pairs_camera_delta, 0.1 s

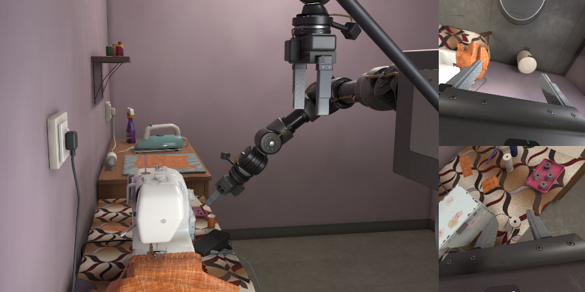R -18 183 1641, -61 65 45, 48 -14 86, 55. L 161 -73 863, 0 99 16, 17 16 -97, 110. Camera 1293, 0 -99 -16

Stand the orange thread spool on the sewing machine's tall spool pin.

R: position x=-3 y=+23 z=+7 rotation rx=+0.0 ry=-0.6 rz=+0.4 grip=-5 | L: position x=+0 y=+0 z=+0
